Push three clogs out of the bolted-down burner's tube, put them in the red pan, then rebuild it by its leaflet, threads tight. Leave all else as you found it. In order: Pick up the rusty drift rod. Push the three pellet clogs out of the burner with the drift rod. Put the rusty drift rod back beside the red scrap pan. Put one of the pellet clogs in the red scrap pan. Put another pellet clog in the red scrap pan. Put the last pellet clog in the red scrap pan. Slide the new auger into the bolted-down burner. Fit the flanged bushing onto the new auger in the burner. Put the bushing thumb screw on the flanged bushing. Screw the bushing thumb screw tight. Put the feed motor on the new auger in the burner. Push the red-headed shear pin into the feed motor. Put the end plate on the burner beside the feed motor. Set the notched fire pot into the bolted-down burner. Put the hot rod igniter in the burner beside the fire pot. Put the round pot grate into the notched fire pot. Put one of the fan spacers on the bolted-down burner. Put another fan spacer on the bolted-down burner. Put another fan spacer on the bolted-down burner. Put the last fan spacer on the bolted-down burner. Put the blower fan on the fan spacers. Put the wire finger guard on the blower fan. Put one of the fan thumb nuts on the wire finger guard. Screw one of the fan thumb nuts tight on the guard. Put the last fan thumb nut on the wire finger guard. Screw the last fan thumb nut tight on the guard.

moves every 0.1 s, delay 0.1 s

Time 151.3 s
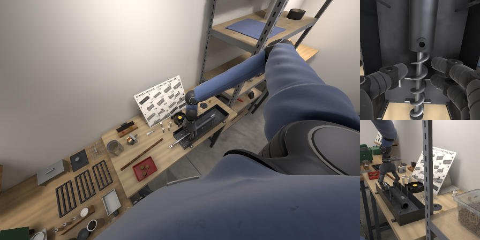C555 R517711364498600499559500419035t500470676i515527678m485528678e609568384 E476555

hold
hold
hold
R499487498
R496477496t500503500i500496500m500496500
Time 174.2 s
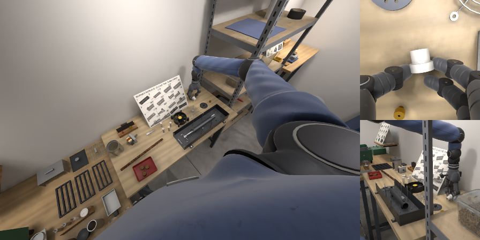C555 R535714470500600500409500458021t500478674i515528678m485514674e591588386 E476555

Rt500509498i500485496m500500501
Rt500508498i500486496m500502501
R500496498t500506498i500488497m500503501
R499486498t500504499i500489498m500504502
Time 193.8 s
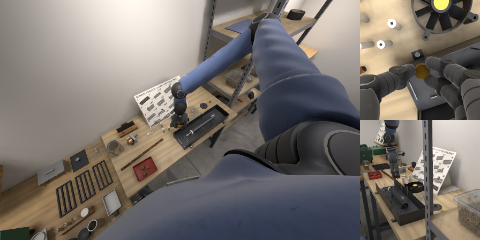C555 R506695372497599511598501520013t500482676i515518678m485517678e596549390 E476555

R548500495500504499500
R537499496500503500500e549506479
R525499497500502500500
R513499498500501499500e523511488
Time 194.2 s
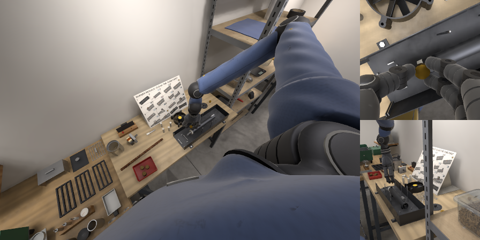C555 R524695371497599511599501515013t500482676i515518678m485517678e615550382 E476555

hold
hold
hold
R500501499499500498500e500505500
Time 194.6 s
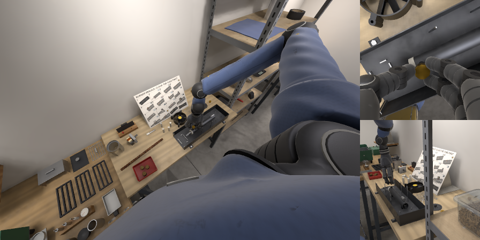C555 R526696371498599510599500514013t500482676i515518678m485517678e617553381 E476555

R500503499499500496500e494508504
R499502499
hold
hold
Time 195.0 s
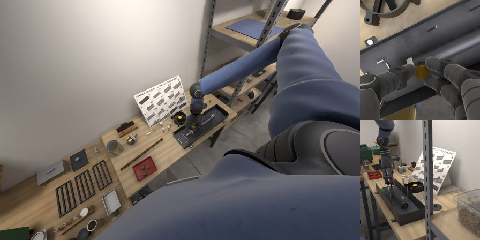C555 R526697371502600509599497514013t500482676i515518678m485517678e614554382 E476555

hold
hold
hold
R499500499
R499502499e507510496
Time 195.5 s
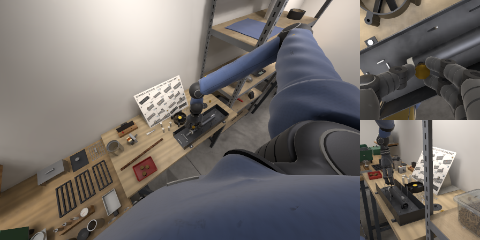C555 R526697371502600509599497514013t500482676i515518678m485517678e614554383 E476555

R499503498e510514495
R500504498e509513495
R499503499500500500500e505510496
R499504498e504506498
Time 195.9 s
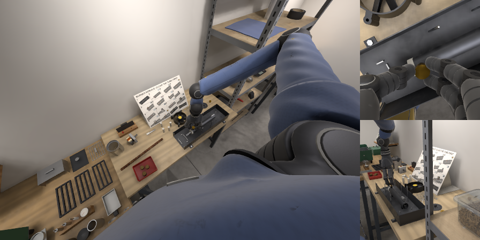C555 R526699371502600509599497514013t500482676i515518678m485517678e616559381 E476555

R499502499
R499498499
hold
hold
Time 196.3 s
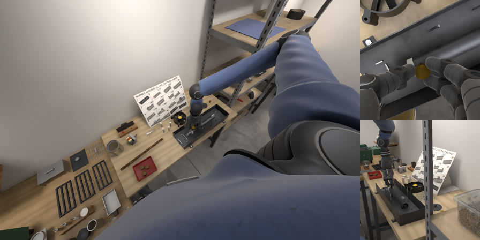C555 R526699371502600509599497514013t500482676i515518678m485517678e616559381 E476555

hold
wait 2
R500499500496522502500t500515494i500486495m500488496
R500499502492545503500t500516493i500485494m500487495
R500499502494552503500e514504493
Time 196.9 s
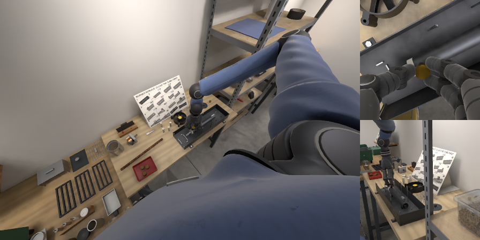C555 R526699371501600505600499493012t500482676i515517678m485517678e618560380 E476555

R500499500498551502500
R500499500500549501500i500486495
R500499499500549500500e506506496
R500499499500549500500
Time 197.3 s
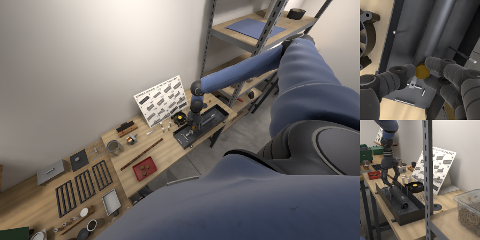C555 R526699372500600501568500426012t500482676i515517677m485517678e621563378 E476555

R500500499500549500500e505503497
R500499499500549500500
R500499498501549500500
R500499498501550500500e507505496
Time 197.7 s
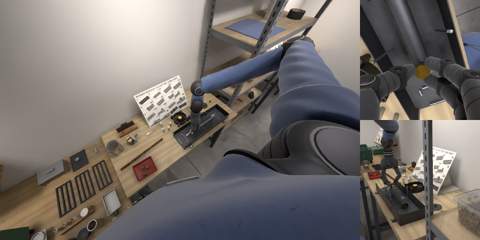C555 R527699372501600500501500400012t500482676i515517677m485517678e622565378 E476555

R500499498500550501500
R499500498500549500500
R499499498501548500500e504505497
R499499498501549500500
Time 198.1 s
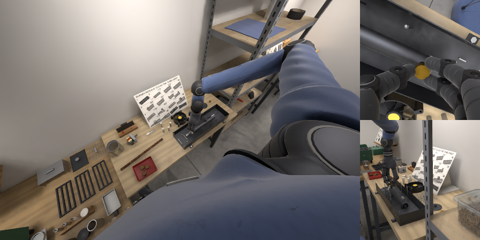C555 R527699372501600500434501425012t500482676i515517677m485516677e623567377 E476555

R499500497501549500500
R499499497500549501500e505505495
R499499498500549501500
R499500498501549500500
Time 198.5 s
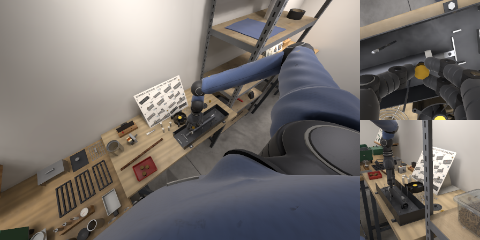C555 R527699371500600500401500488012t500481676i515516677m485516677e625569375 E476555

R498499498501548500500e501504498
R498499498501547500500
R498500498500547500500
R498500498500547500500e504505497
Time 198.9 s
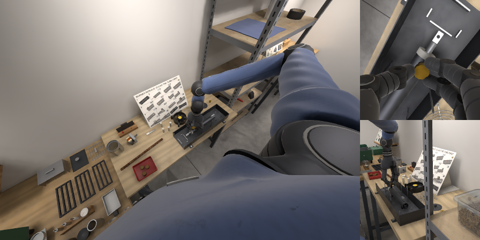C555 R527699371501600501417500556012t500481676i515516677m485516677e625570375 E476555

R498499498501547500500
R497499498501547500500e503503498
R498500499501535500500
R498499499500516500500
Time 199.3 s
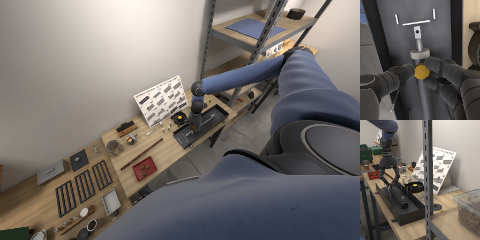C555 R527699371500600500471500596012t500481676i515516677m485516677e625572375 E476555

Rt500518493i500488496m500489496
hold
R499498499500500500500
hold
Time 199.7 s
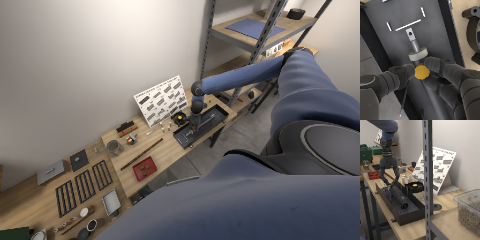C555 R527699371500600500479500598012t500482676i515516677m485516678e625572374 E476555

R499499499
hold
hold
R499498499500500500500
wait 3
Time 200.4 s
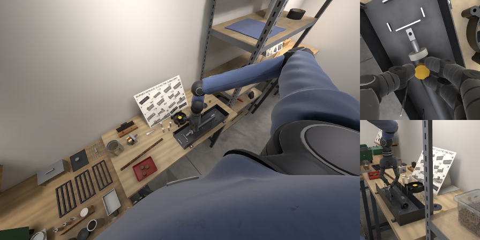C555 R527699371500600500480500598013t500481677i515517678m485517678e626572374 E476555

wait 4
Rt500514495i500491497m500491497
Rt500505498i500497499m500497499
Rt500499500i500501500m500501500
Rt500498500i500502500m500502500
Rt500497500i500503500m500503500
R500499498t500496500i500504500m500504500
R500499498t500493499i500508500m500508500
Rt500495500i500506500m500508500
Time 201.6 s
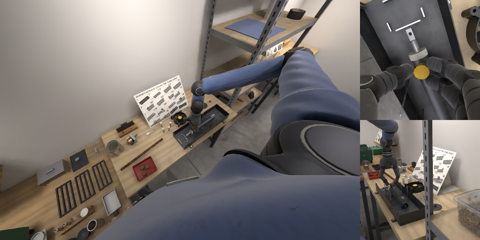C555 R527699371500600500480500598023t500476677i515521678m485521678e626572374 E476555

Rm500505500
hold
R499499499500497500500
R499499499501481500500
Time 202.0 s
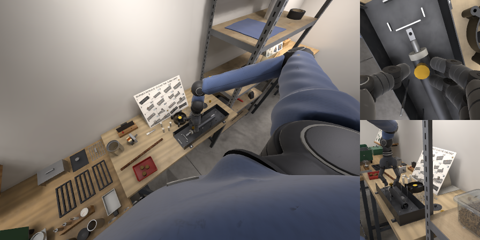C555 R527699371500600500478500598031t500473677i515525678m485526678e626572374 E476555

R499500499501464500500
R500500499500456500500e501496500
R500499500500453500500
R500498500500452500500
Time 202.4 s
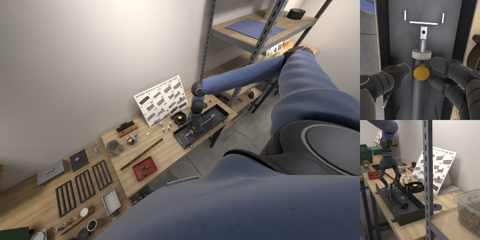C555 R527699371500600500426500568031t500473677i515525678m485526678e626571375 E476555

R500499499500452499500e500497501
R500499499500452500500
R499498500500452500500e499494501
R500498500500452500500
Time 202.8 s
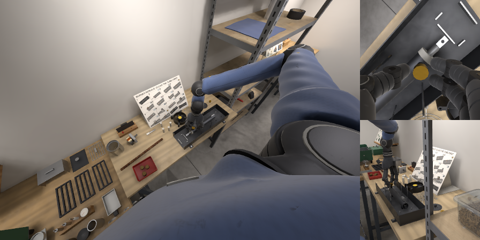C555 R527700371500600500400500502031t500473677i515525678m485526678e625569375 E476555

R499498500500452500500
R499499499500452500500e499495501
R499499499500453500500
R499498500500452500500
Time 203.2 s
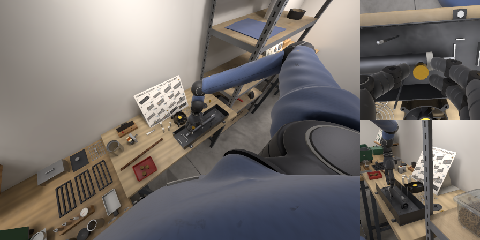C555 R527699372500600500423500436031t500473677i515525678m485526678e624567376 E476555

R499498499500452500500
R499499499500452500500e498496501
R498499499500452499500
R498498499501452500500e497493502
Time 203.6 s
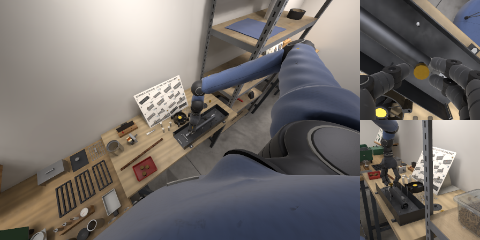C555 R527700372500600500475500403031t500473677i515525678m485526678e623566377 E476555

R498498498500452500500
R499499498500452500500
R499499498500452500500
R499498498500452500500e500494501
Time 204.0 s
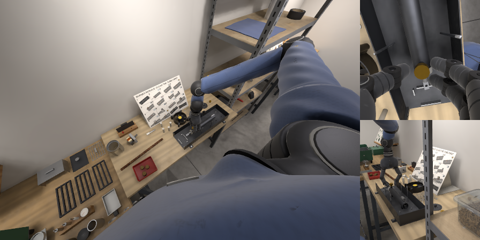C555 R527700372500600500553500415031t500473677i515525678m485526678e621564378 E476555

R498498498500452500500
R498498498500452500500
R499499497500452500500e499497500
R500499498500452500500
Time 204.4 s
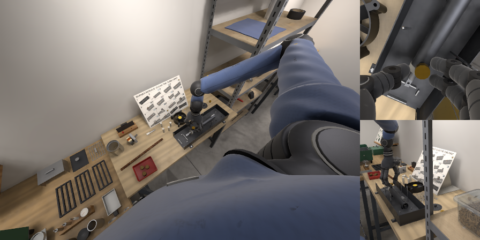C555 R526700371500600500596500471031t500473677i515525678m485526678e620561379 E476555

R500499498500452500500e500493501
R500498498500452500500
R499498498500452500500
R499499498500452500500e500494501
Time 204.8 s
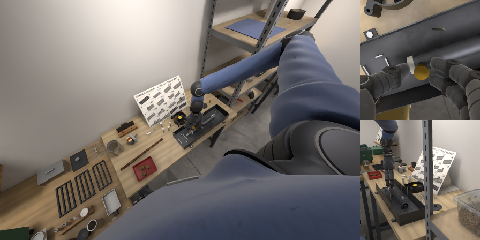C555 R526699371500600501591500541031t500473677i515525678m485526678e619559380 E476555

R500499498500452500500
R500498498500452499500
R501499497500452499500
R501499498500464500500e501497499
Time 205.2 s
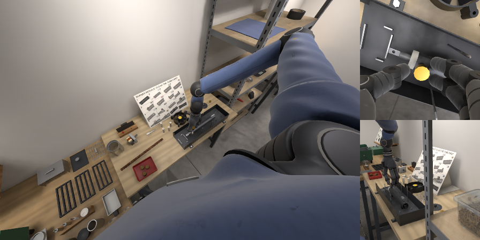C555 R526700371501600501542499591031t500473677i515525678m485526678e617557381 E476555

R500498499500484500500
hold
R499498498500500500500
hold
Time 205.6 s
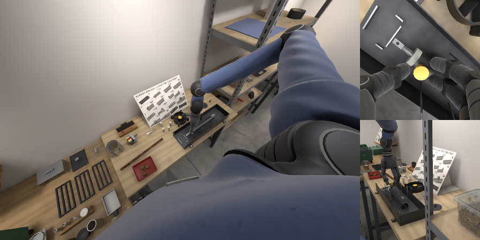C555 R526699371500600501528499596031t500473677i515525678m485526678e617555381 E476555

Rt500502500m500499500
R500499499t500506500i500496500m500495500
hold
Rt500506500i500496500m500495500
Rt500506500i500496500m500495500
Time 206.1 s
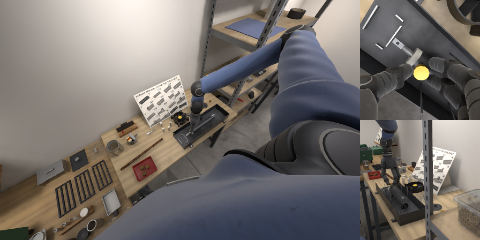C555 R527699371500600501528499596021t500478677i515522678m485522678e617555381 E476555

Rt500506500i500496500m500495500
Rt500500499i500496500m500495500
Rt500499499i500496500m500499500
Ri500496500m500500499
Ri500496500
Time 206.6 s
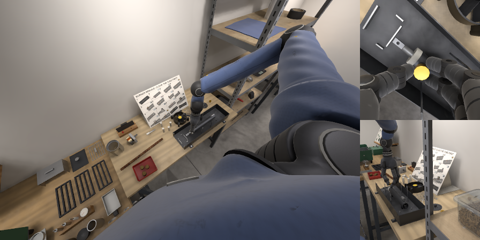C555 R527699371500600501528499596017t500478677i515517678m485519678e617555381 E476555

Rt500502500i500500499m500498500
Rt500508497i500496498m500493498
Rt500515494i500491496m500488496
Rt500515493i500489496m500488495
Rt500511496i500492497m500491497
R499498499500513500500
R499498499500532500500
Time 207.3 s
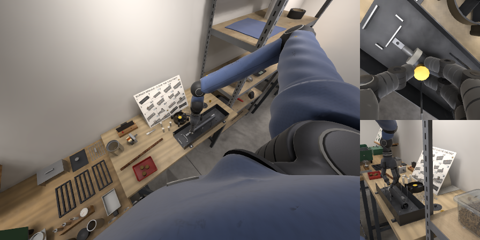C555 R527699371500600501535499594013t500481676i515516677m485517678e617556381 E476555

R498498499500544500500t500512495i500492497m500490496e504506497
R498498499500548500500t500513495i500490497m500489496
R498498499500549500500t500515494i500489496m500487496e505505497
R499498499501549500500t500516493i500488495m500487495
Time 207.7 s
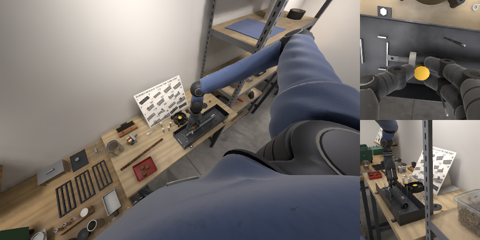C555 R526700371500600500587500550013t500481676i515516677m485517678e618559380 E476555

R499498499501548500500e506504497
R499498499500548500500t500515494
R499498500500549500500
R499498499501549500500e504505497
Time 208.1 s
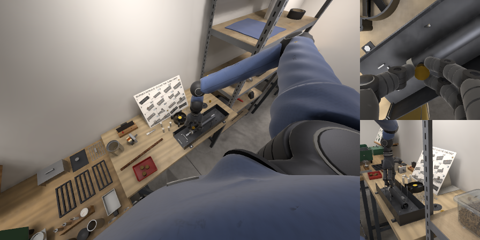C555 R526700371501600500598499480012t500481676i515516677m485516678e620561379 E476555

R499498499501548500500
R499498499500548500500
R499498499500549500500e507506496
R500498499501549500500
